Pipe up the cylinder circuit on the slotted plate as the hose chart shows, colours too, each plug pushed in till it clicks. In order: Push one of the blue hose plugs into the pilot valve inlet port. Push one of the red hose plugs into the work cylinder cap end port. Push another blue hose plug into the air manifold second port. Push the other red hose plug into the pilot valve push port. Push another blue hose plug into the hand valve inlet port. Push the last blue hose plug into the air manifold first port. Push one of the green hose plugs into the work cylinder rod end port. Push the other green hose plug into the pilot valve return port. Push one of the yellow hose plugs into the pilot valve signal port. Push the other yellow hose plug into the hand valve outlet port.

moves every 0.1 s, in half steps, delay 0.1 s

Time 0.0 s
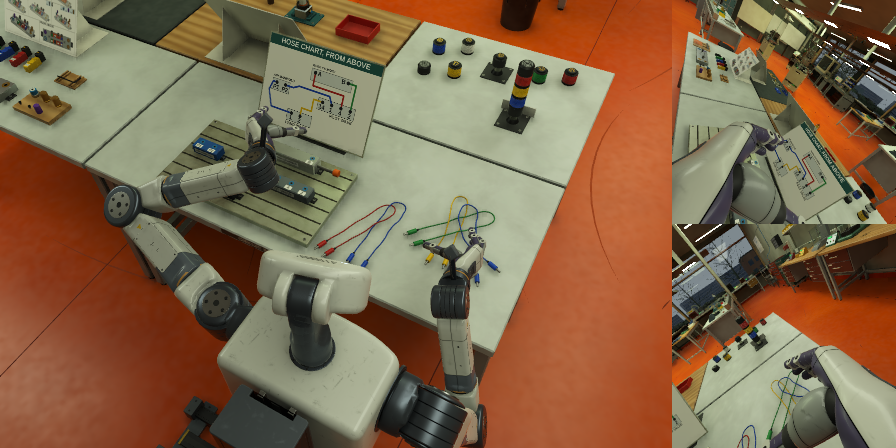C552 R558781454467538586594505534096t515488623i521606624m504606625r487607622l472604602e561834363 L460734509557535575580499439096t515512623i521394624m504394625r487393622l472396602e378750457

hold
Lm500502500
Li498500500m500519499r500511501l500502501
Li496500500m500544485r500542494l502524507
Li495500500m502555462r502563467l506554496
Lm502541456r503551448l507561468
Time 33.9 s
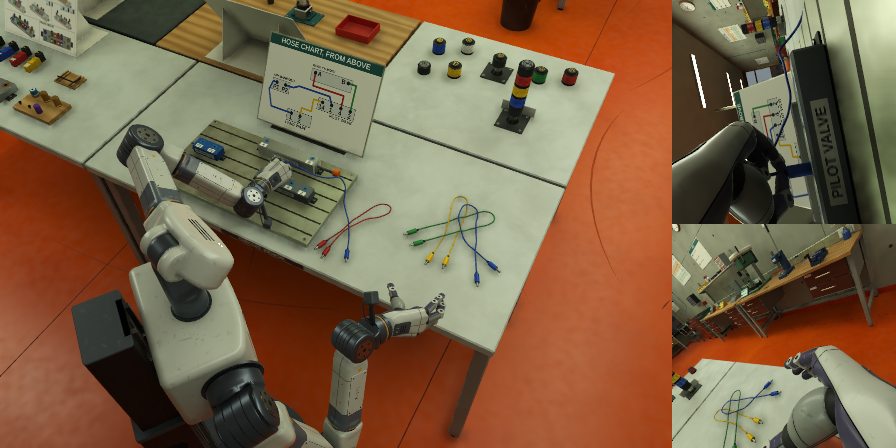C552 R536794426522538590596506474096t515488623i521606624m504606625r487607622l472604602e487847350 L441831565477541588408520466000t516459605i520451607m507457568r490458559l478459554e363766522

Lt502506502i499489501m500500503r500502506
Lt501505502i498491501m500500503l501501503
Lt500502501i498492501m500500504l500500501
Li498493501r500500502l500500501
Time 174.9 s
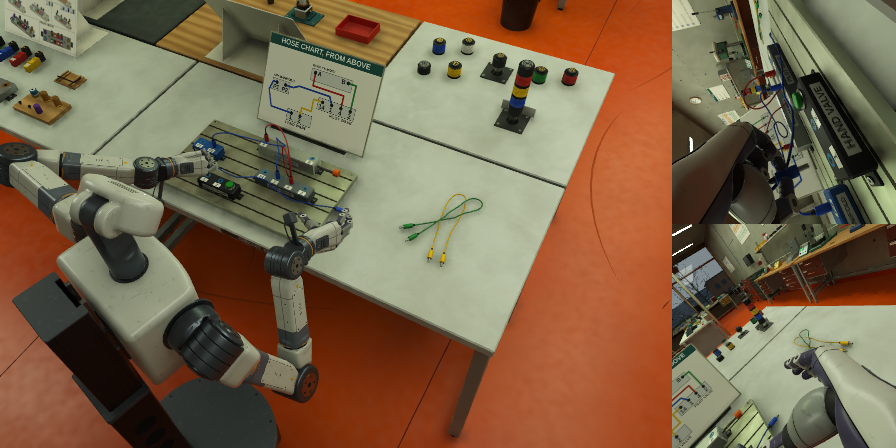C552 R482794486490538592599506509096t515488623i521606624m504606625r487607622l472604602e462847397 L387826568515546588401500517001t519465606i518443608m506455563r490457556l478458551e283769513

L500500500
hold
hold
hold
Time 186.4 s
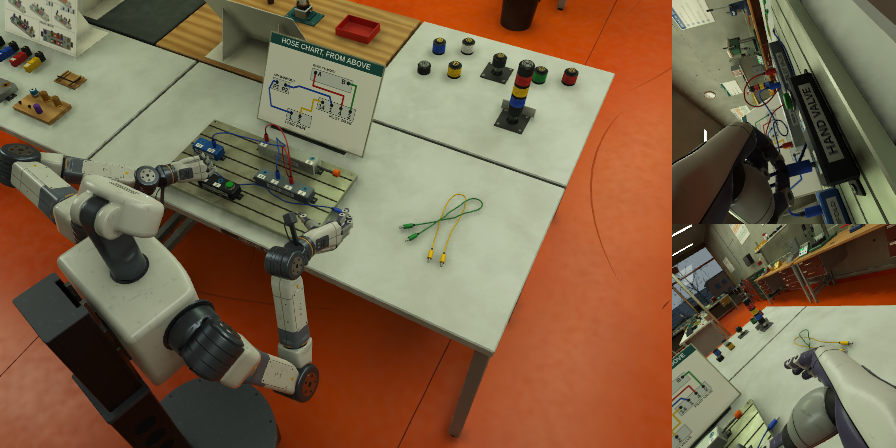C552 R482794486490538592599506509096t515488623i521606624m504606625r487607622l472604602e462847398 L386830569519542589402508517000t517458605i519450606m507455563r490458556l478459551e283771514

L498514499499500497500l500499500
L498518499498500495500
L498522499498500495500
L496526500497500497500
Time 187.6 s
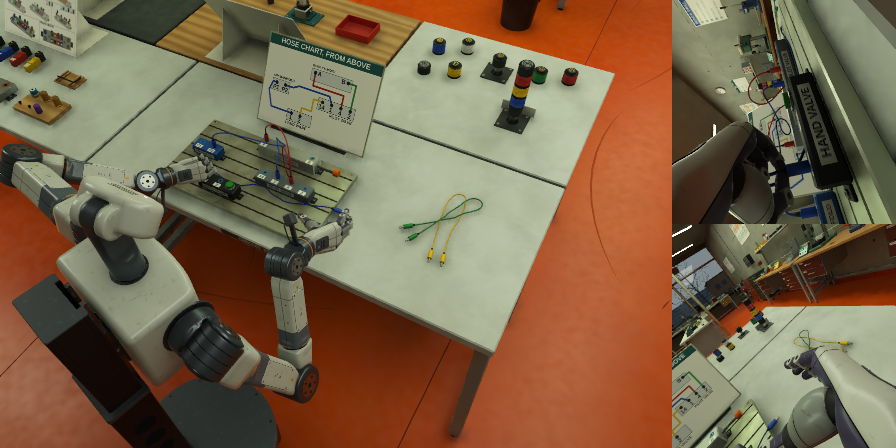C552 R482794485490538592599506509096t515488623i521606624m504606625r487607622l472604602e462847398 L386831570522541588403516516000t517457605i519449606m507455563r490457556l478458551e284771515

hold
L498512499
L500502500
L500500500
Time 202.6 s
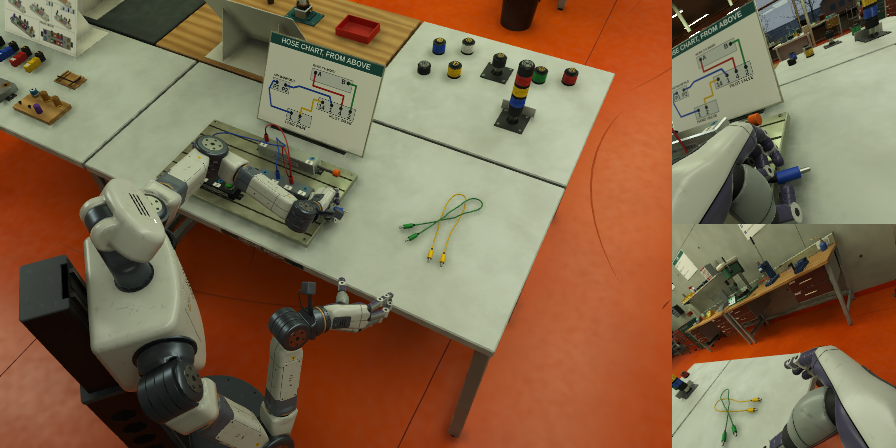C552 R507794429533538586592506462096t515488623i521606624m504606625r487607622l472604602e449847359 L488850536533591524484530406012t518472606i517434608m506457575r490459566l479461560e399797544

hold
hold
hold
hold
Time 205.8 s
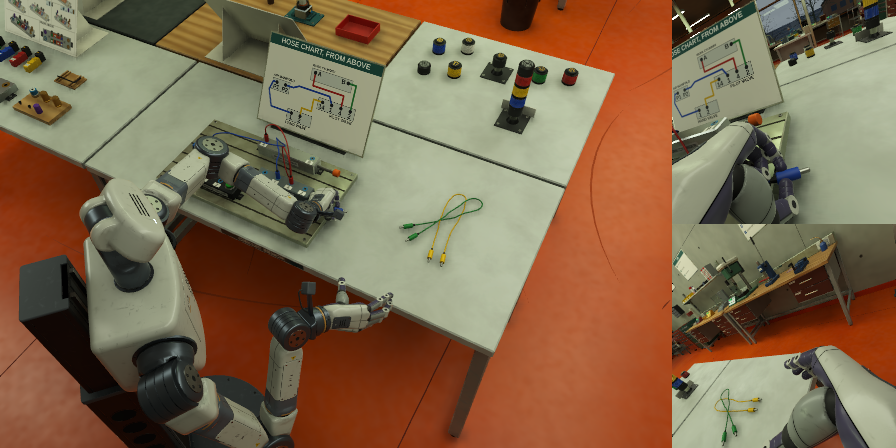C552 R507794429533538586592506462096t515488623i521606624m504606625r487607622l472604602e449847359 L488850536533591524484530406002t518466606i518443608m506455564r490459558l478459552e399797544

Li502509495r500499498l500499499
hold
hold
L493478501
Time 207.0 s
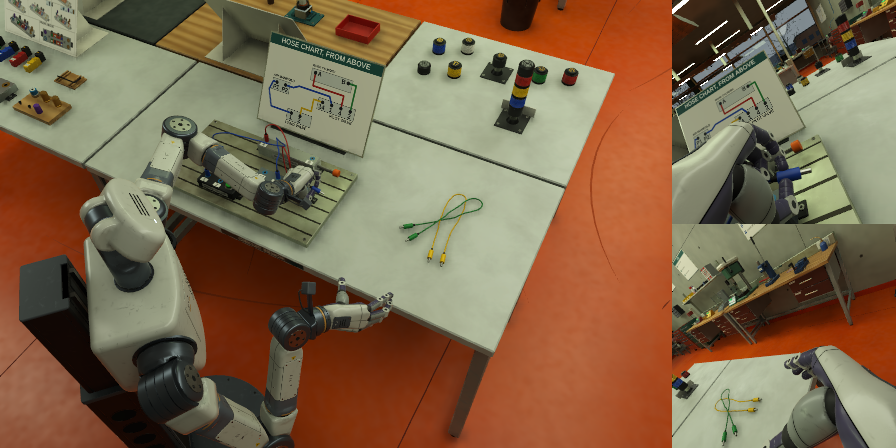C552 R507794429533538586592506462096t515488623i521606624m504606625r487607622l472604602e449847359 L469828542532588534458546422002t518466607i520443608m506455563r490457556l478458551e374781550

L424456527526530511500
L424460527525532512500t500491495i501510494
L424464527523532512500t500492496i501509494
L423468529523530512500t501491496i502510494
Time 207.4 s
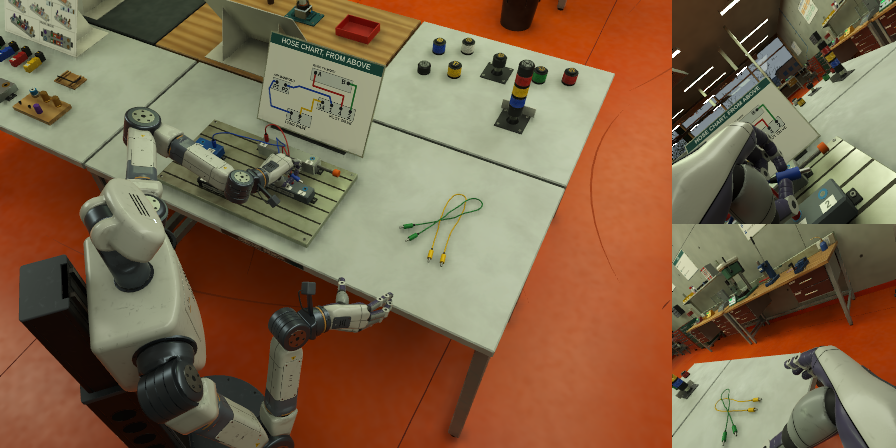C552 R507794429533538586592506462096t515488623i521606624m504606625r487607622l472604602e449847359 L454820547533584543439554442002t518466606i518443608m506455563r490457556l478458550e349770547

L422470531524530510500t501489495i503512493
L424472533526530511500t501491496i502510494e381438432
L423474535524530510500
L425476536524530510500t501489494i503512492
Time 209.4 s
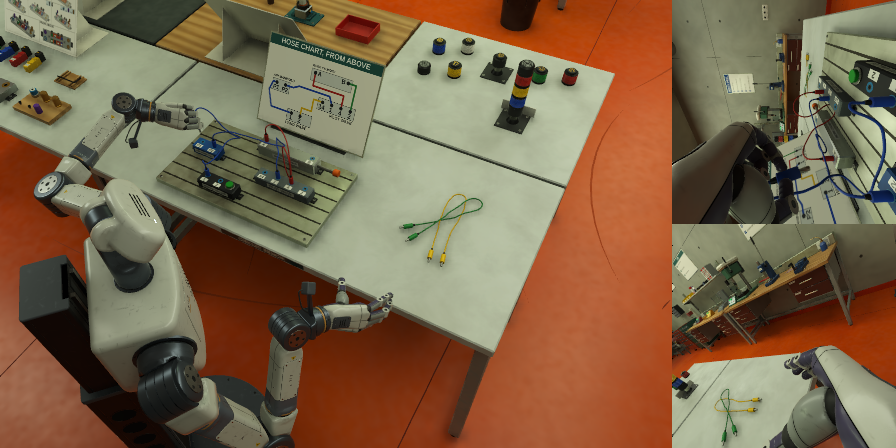C552 R507794429533538586592506462096t515488623i521606624m504606625r487607622l472604602e449847359 L382804591563555555426520564001t518466606i519444608m506455563r490457556l478458550e305791509

L479542567525530512500
L488564556523526512500
L491574544520522510500
L494580530514516508500
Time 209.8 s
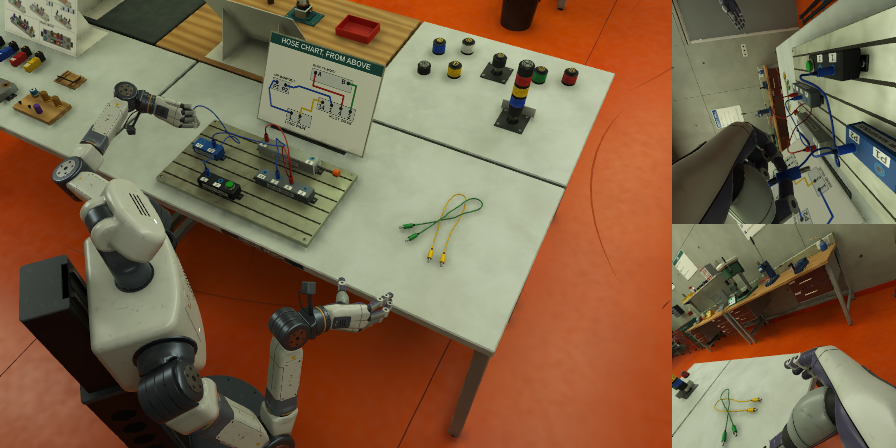C552 R507794429533538586592506462096t515488623i521606624m504606625r487607622l472604602e449847359 L378815603569551551439504579001t518466607i519444608m506455563r490457556l478458550e314791521

L497576518507508505500e528518522
L499564508t501484491i504517488e516518509
L498544504t501483490e509516504
L499524502t500487493i503514490r500500499
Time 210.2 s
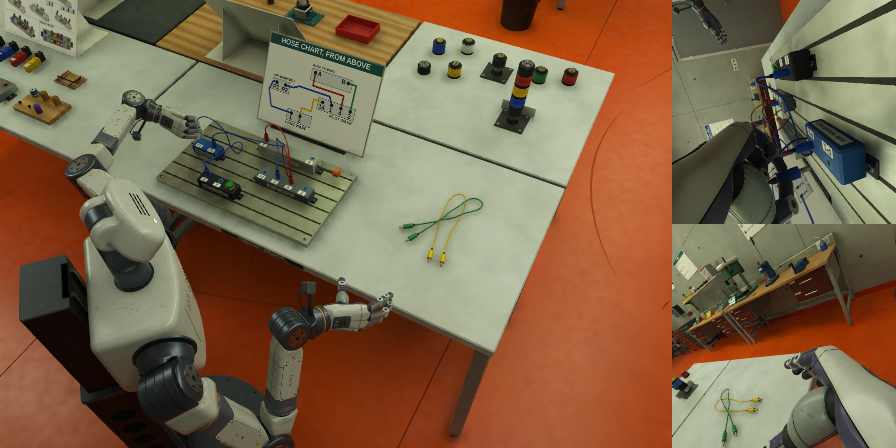C552 R507794429533538586592506462096t515488623i521606624m504606625r487607622l472604602e449847359 L378827605570551549442501581001t518466606i518444608m506455563r490457556l478458550e318794524

Lt499492496i502510494m500499499
Lt499493496
hold
hold
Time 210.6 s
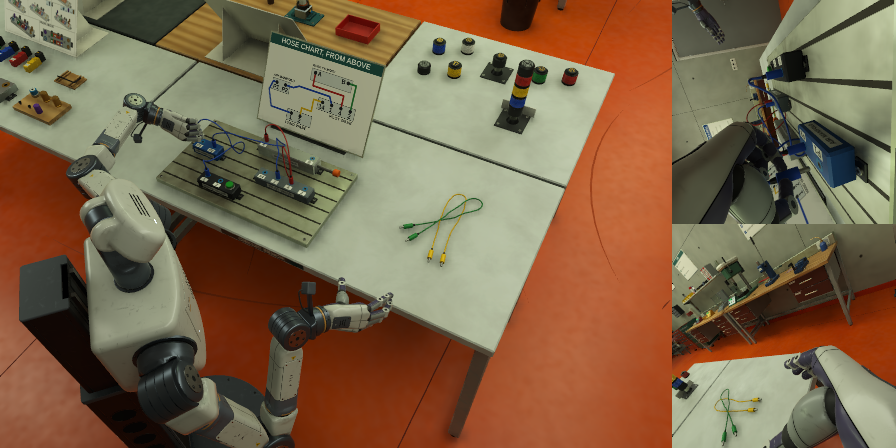C552 R507794429533538586592506462096t515488623i521606624m504606625r487607622l472604602e449847359 L378828605570551550442501581002t517466606i518443608m506454562r490457555l478458550e319794524

hold
L500504500
L501510498503500499500
L500512500
L500512500502500496500
L500510500
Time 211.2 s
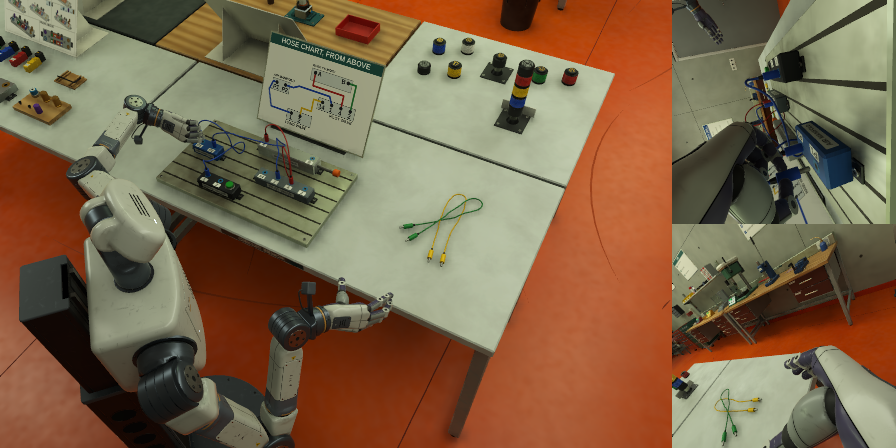C552 R507794429533538586592506462096t515488623i521606624m504606625r487607622l472604602e449847359 L378830605570550550442500581002t517466606i518443608m506454562r490457555l478458550e319795524

L500510500
L500510500
L500512500
L500512500
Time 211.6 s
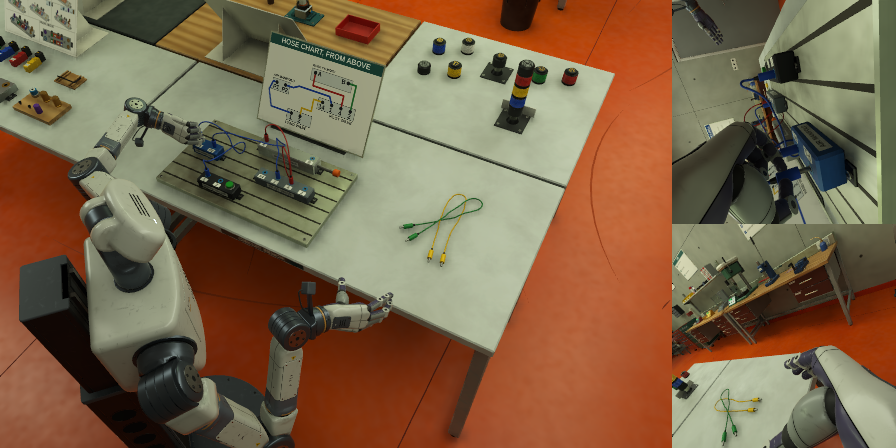C552 R507794429533538586592506462096t515488623i521606624m504606625r487607622l472604602e449847359 L378832605571549550442501581002t517466606i518443608m506454562r490457555l478458550e319796524

L500512500
Lt500491495i502512492m500501501
Lt501489495i503513491
Lt502488494i501515490
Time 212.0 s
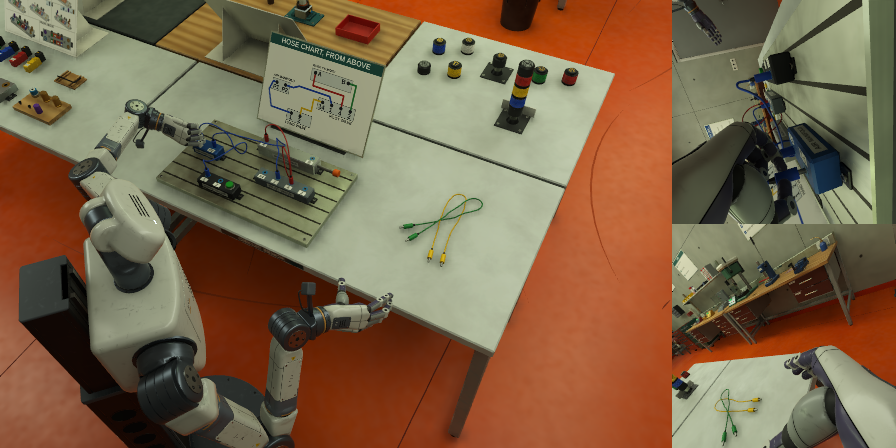C552 R507794428533538586592506462096t515488623i521606624m504606625r487607622l472604602e449847359 L378833605571549550442501582002t516466606i523443609m506455562r490457555l478458550e319797524

Lt503486492i498516488
Lt504484492i502518487
Lt505483491i504519486
hold
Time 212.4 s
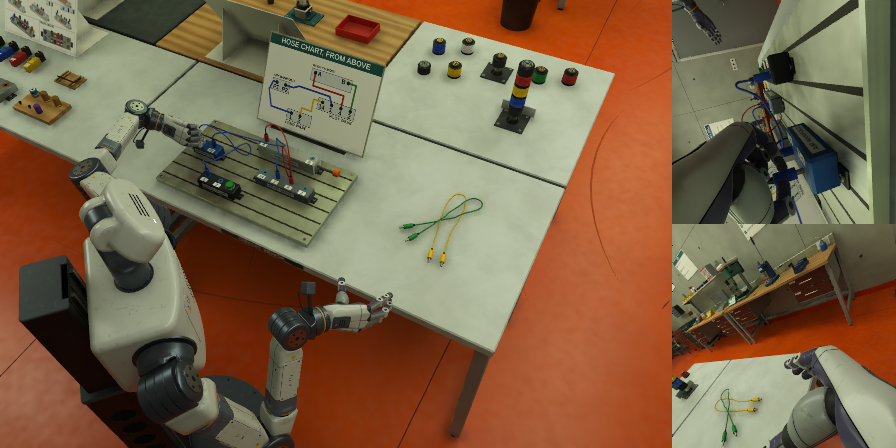C552 R507794429533538586592506462096t515488623i521606624m504606625r487607622l472604602e449847359 L378833605571549550442501581001t515465606i519443609m506455563r490457555l478458550e319797524

hold
hold
hold
hold
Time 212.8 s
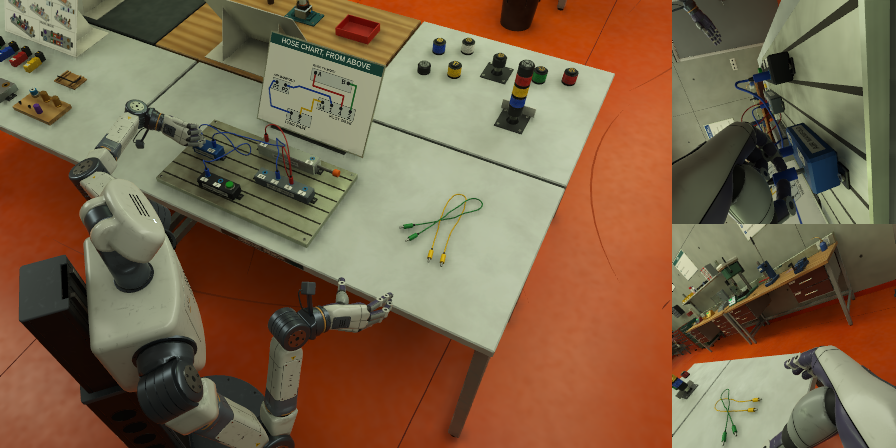C552 R507794429533538586592506462096t515488623i521606624m504606625r487607622l472604602e449847359 L378833605571549550442501581001t515466606i518443608m506455563r490457555l478458550e319797524

hold
hold
L502504501t506476485i506524480r500500501l501500501
L501506503t506474483i506525478
L501512503496500498500t507473482i507526477
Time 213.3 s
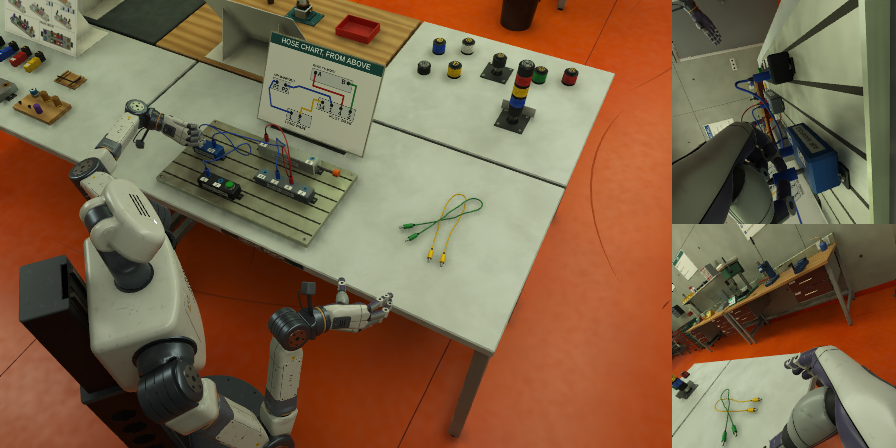C552 R507794428533538586592506462096t515488623i521606624m504606625r487607622l472604602e449847359 L378834605571549550442501581001t515466606i519444608m506455563r490457556l478458551e320797525

L500516504494500498500
L498522506493500495500i507527476r500500499
L500524506493500495500
L500532506491500496500
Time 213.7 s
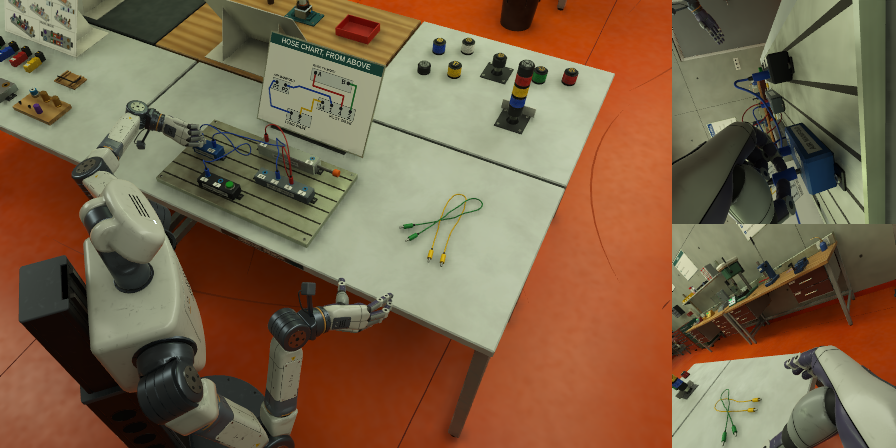C552 R507794428533538586592506462096t515488623i521606624m504606625r487607622l472604602e449847359 L378835606572549549442505581001t515465606i518443608m506455563r490457556l478458551e322797526

L499536508491500496500
L496538509t507473481i506527479
L496538509494500500500
L496534509
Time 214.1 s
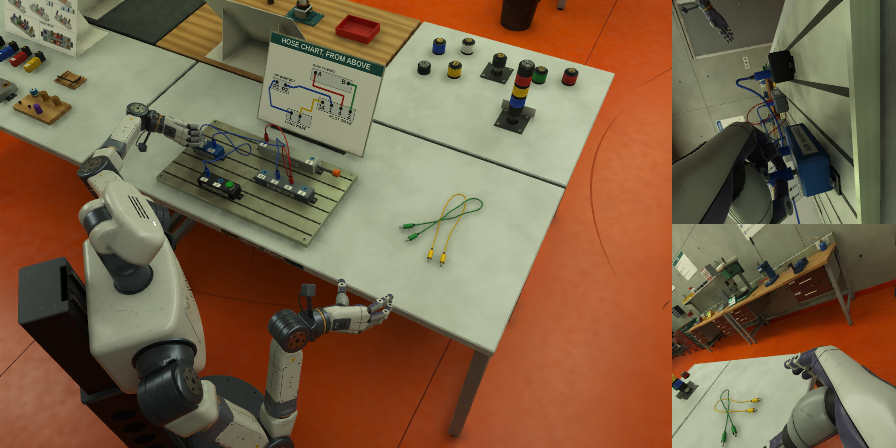C552 R507794427533538586592506462096t515488623i521606624m504606625r487607622l472604602e449847359 L378836606574548547443510581000t511463604i518442608m506455563r490457556l478458551e325798529

L497528507
L498514499502498505500
L499500493508498508500
L499498491
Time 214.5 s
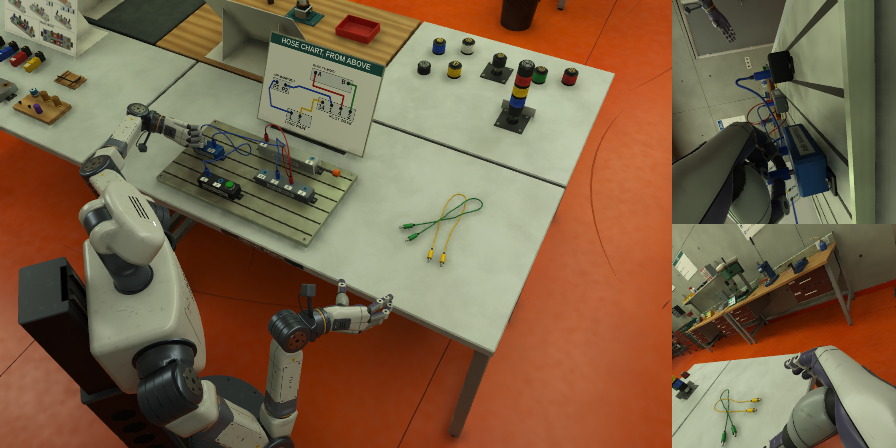C552 R507794428533538586592506462096t515488623i521606624m504606625r487607622l472604602e449847359 L378836606574549547442509581000t510463604i519442608m506455563r490457556l478458551e323798527

L500500494503500503500
L500500496i507528477
hold
hold
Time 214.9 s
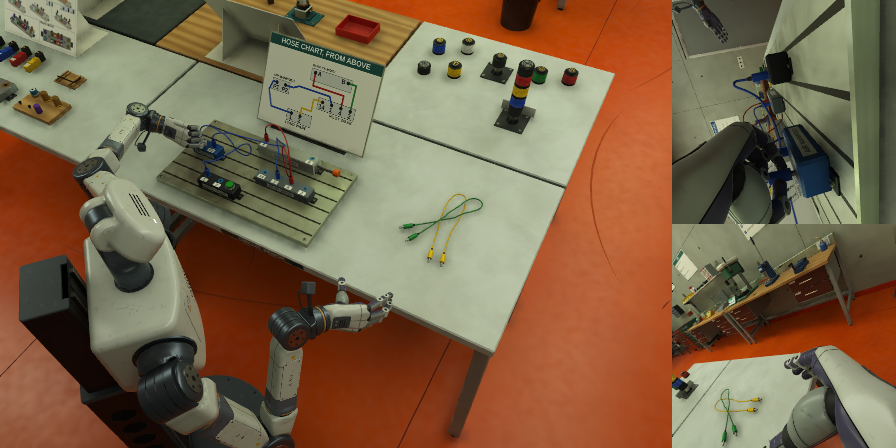C552 R507794429533538586592506462096t515488623i521606624m504606625r487607622l472604602e449847359 L378836606572550548442506581000t511463605i518443609m506455563r490457556l478458551e321797526

L499500497
L501498498
hold
hold
Lt505486492i503516490
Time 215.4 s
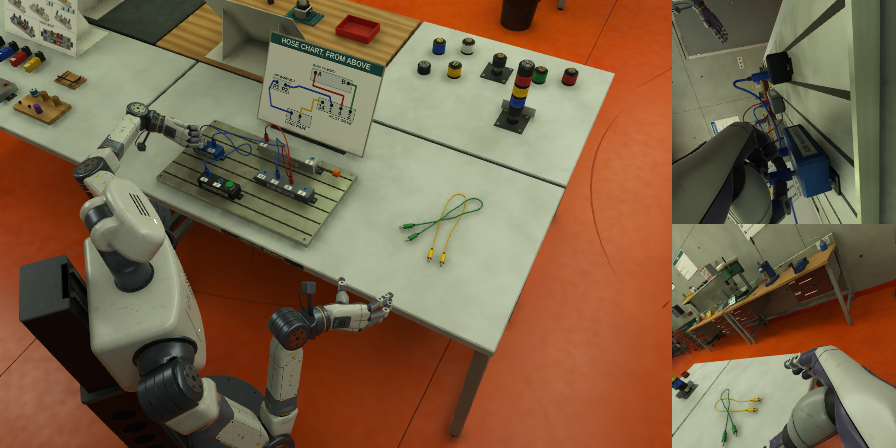C552 R507794429533538586592505462096t515488623i521606624m504606625r487607622l472604602e449847359 L378836606572550548442506581000t512463605i518443609m506455563r490457556l478458551e321797526

Lt499500500i500501500
Lt500502500i500498500
L500500500t500504500i499496500
Lt502505500i499494499m500501503r500501502l500501501
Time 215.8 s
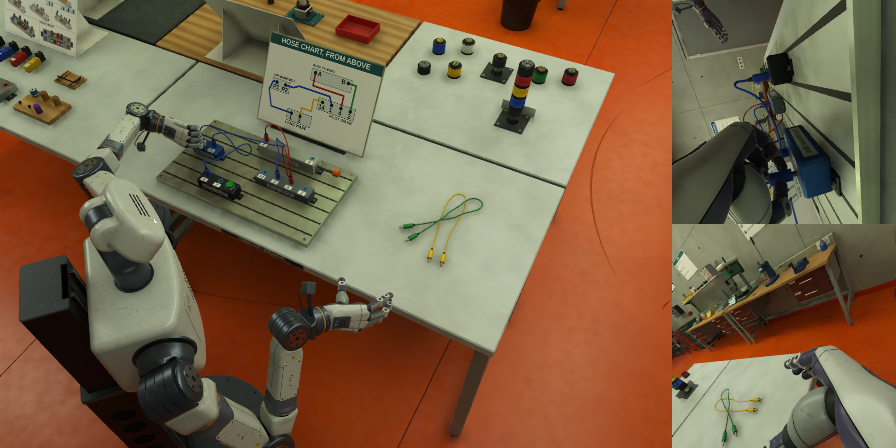C552 R507794429533538586592505462096t515488623i521606624m504606625r487607622l472604602e449847359 L378836605572550548442506581002t511465606i518441609m506455563r490457556l478458551e321797526

Lt504505500i499495498m500501506r500503503l500501503
Lt505502501i500498499m500500506r500502506l500501503
Lt504499501i500501500m500500506r500501504l501502506
Lm500500506l500501503
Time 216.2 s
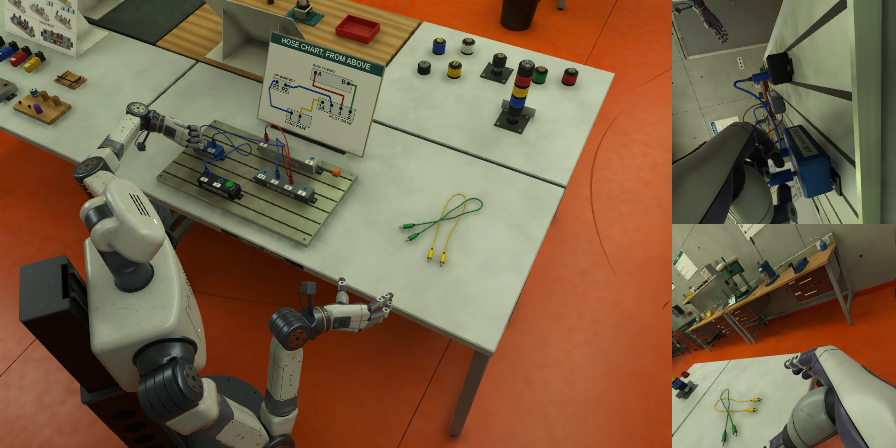C552 R507794429533538586592506462096t515488623i521606624m504606625r487607622l472604602e449847359 L378836605572550548442506581009t516470606i518436608m506456569r490460560l478459554e321797526

Li500501500r500500502l500500503
L500498500r500500502l500500502
L500492500m500500502r500500502
L502488501r500500502
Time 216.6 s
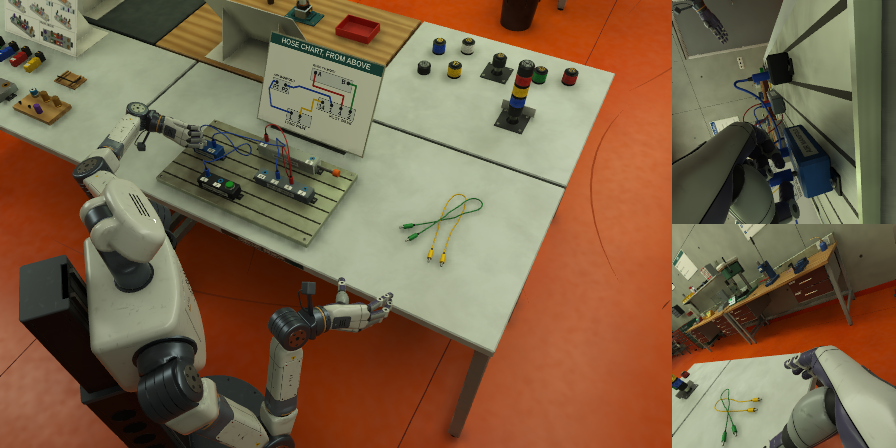C552 R507794429533538586592506462096t515488623i521606624m504606625r487607622l472604602e449847359 L378836605572550548442506581007t517469607i518437608m506456574r490460563l478461558e321797526

L501484503r500500502l501500501
L501482503r500500502
L499482502
L500486500
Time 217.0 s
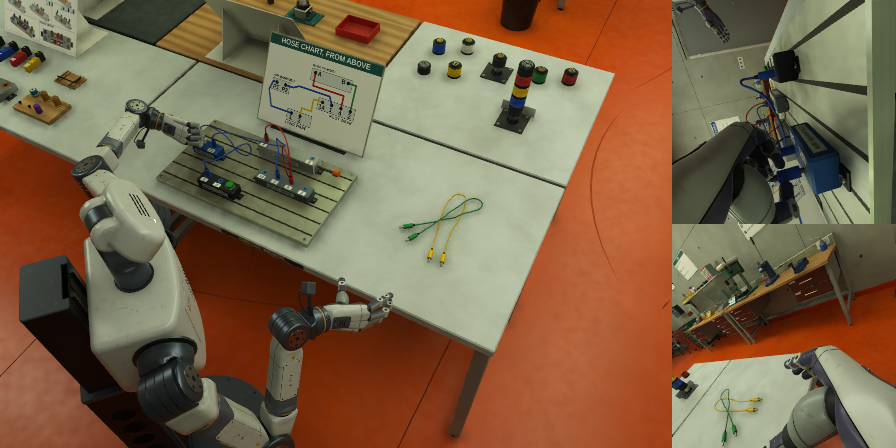C552 R507794429533538586592506462096t515488623i521606624m504606625r487607622l472604602e449847359 L378832606572550548442506581006t517469607i518437608m506457575r490460566l479461559e321795526

L500490500
hold
hold
hold
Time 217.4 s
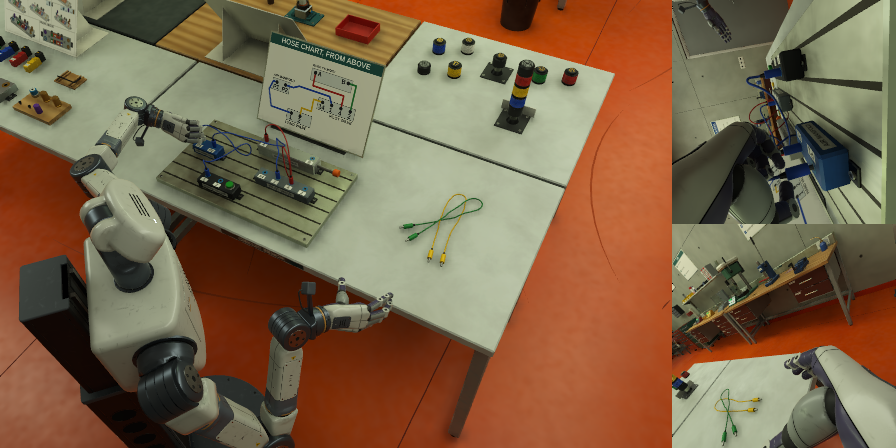C552 R507794429533538586592506462096t515488623i521606624m504606625r487607622l472604602e449847359 L378830606572550548442506581006t517469607i518437608m506457575r490460566l479461559e320795526

Lt501495500i501506500
hold
Lt500496500i500506500
Lt500500499i501506500
L500500500t501494496i502509495m500500498r500500499l500500499
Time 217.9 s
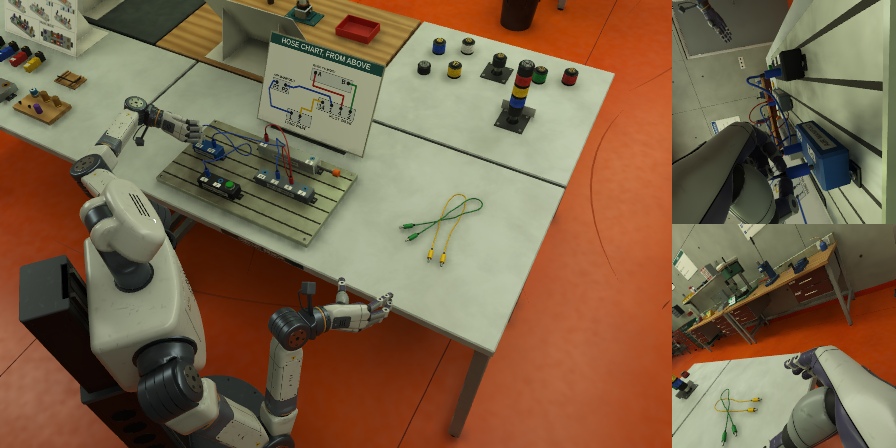C552 R507794429533538586592506462096t515488623i521606624m504606625r487607622l472604602e449847359 L378830606572550548442506581000t518465607i518442609m506457575r490460566l479461559e320795526

Lt502484489i504516488m500500497r500500497l500500497
Lt503476483i505521481m500500497
Lt503479487i504519486m500500497r500500497
Lt503484490i503515490m500500497r500500497l501499498
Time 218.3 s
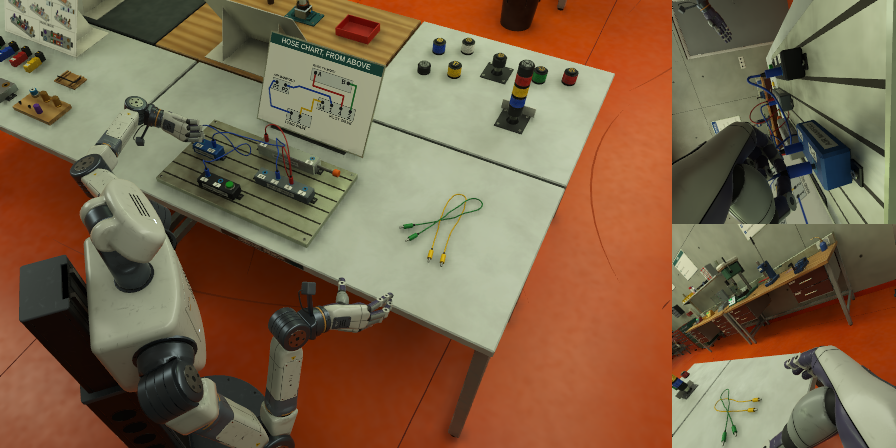C552 R507794429533538586592506462096t515488623i521606624m504606625r487607622l472604602e449847359 L379830606572549548442506581000t517461604i520448605m506457571r490460563l479461557e321795526

L494502498t503482489i504517489m500500497l501499498
Lt504479486i505519486m500500497r500500497l501499498
Lt504476483i505522483m500500497l500500498
Lt505476482i506522482m500500497r500499497l500500498
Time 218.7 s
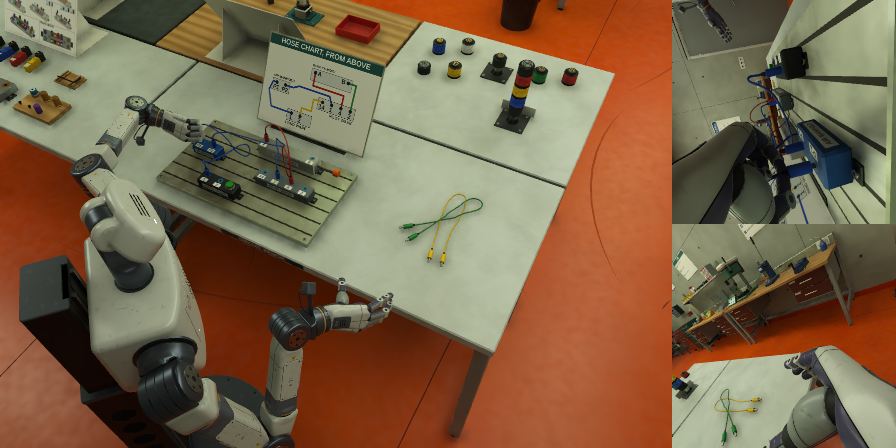C552 R507794429533538586592506462096t515488623i521606624m504606625r487607622l472604602e449847359 L379830606573549548442506581000t517459604i520450605m507456568r491460560l479460554e321795526

Lt505476482i506522482m500500497l500500498
Lt505475480i506523480m500500497r499499498l500499498
Lm500499498r499499498
Lt505474479i506523479m500499498
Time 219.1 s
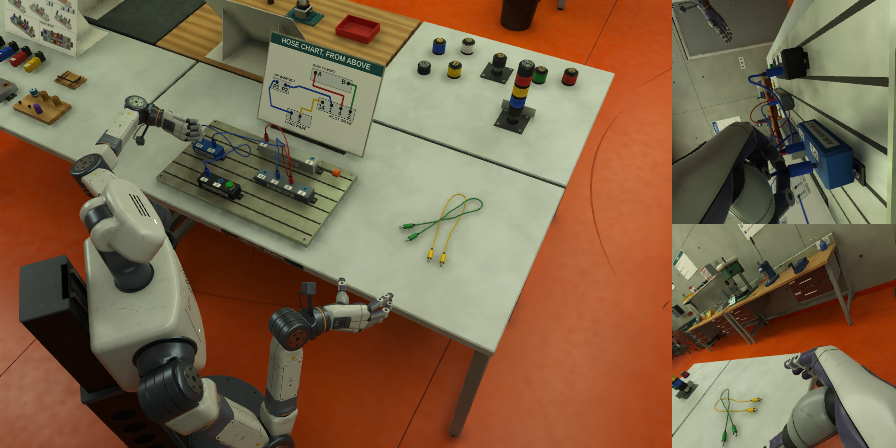C552 R507794428533538586592506462096t515488623i521606624m504606625r487607622l472604602e449847359 L379830606573549548442506581000t517458605i520451607m507456564r490459557l479459552e321795526

Lr500499499l500499499
L496508498r500499499
L496510498498500499500i506524478
L496514498496500498500r500499500
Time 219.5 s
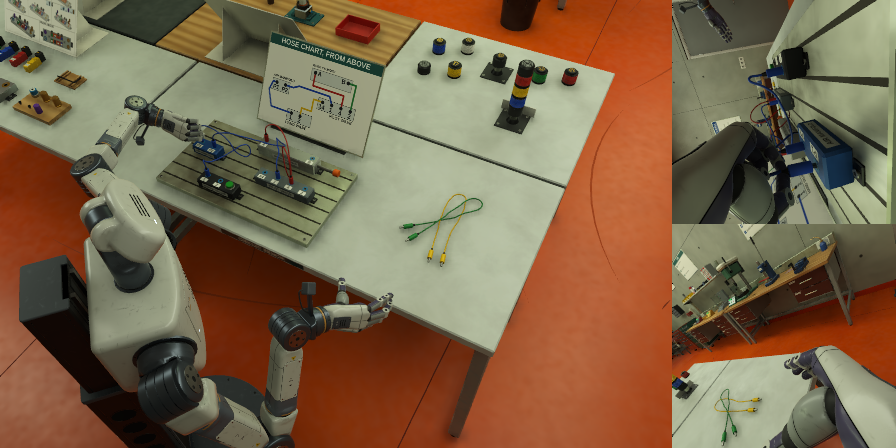C552 R507794428533538586592506462096t515488623i521606624m504606625r487607622l472604602e449847359 L379830606573549548442506581000t517458606i520450607m507455562r490458556l478458551e321795526

L496518500496500498500
L495522502494500498500
L495526502494500498500e512516503
L494530504494498500500
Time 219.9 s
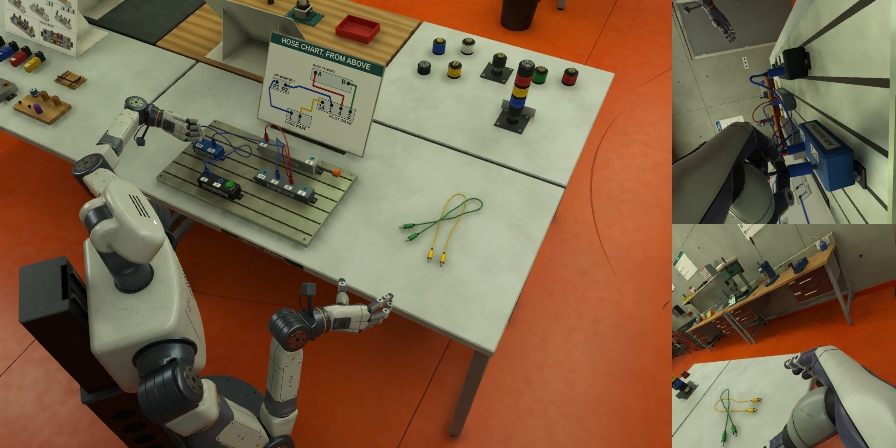C552 R507794428533538586592506462096t515488623i521606624m504606625r487607622l472604602e449847359 L379830606574548546443509582000t517458606i520450607m507455562r490457556l478458551e323796527

L494532504494498500500
L493534506
L493534506496500500500
L491534505
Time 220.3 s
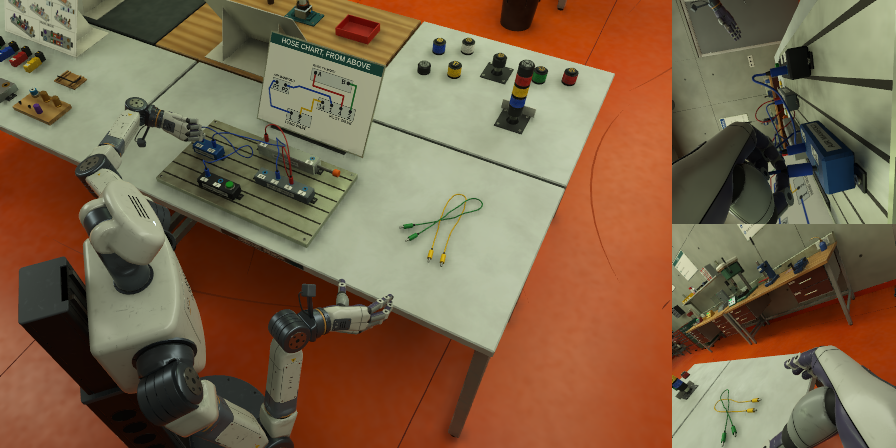C552 R507794428533538586592506462096t515488623i521606624m504606625r487607622l472604602e448847359 L379830606575548546443512581000t517457605i519450607m507455562r490457556l478458551e324796528

hold
L492532503
hold
hold
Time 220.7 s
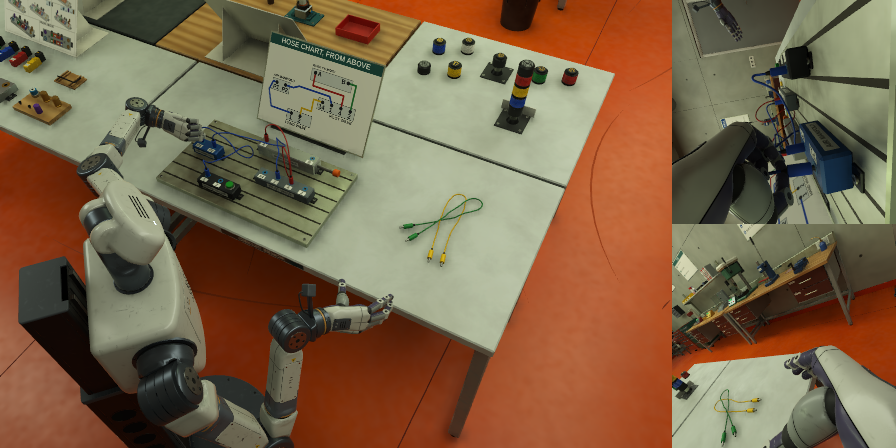C552 R507794428533538586592506462096t515488623i521606624m504606625r487607622l472604602e448847359 L379830606575548545443513581000t517457605i519450607m507455562r490457556l478458551e324796529

hold
L491532507
L490532509
L490534509
L491528507
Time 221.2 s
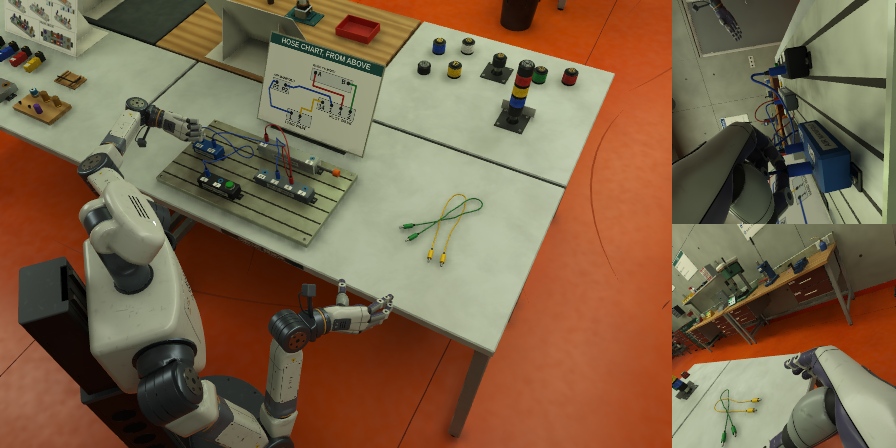C552 R507794428533538586592506462096t515488623i521606624m504606625r487607622l472604602e449847359 L379832607575549545443513581000t517457606i519450607m507455562r490457556l478458551e325796529

hold
hold
hold
L496512500
